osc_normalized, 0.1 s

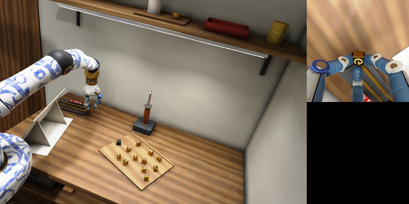R 654 146 73, 0 0 -100, -73 69 0, 14, tips 0 -16 147, 14 10 147, -10 5 145. Base. Camera -107 -689 801, 75 43 -50, 57 -80 17

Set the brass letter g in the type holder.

[-0.022, 0.163, -0.001, 0.004, -0.002, 0.131, 1.00, 0.000, 0.000, 0.000, 0.000, 0.000, 0.000, 0.000, 0.000, 0.000, 0.000, 0.000, 0.000]
